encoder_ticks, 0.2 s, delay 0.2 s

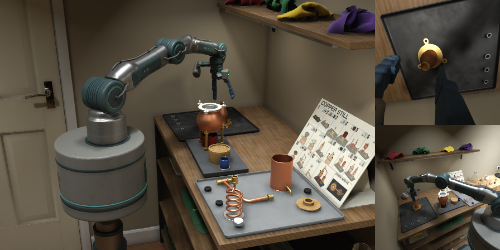R joints -39 71 34 0 75 -26, 633 486 147, 0 1 -100, -90 43 0, 76. Torso joints 272. Base. Camera -52 -1567 825, 23 90 -36, 97 -26 -2
1606,2854,2432,2051,2901,1756,76,272,0,0,2048

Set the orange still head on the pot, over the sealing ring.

1603,2862,2458,2051,2866,1759,76,272,0,0,2048
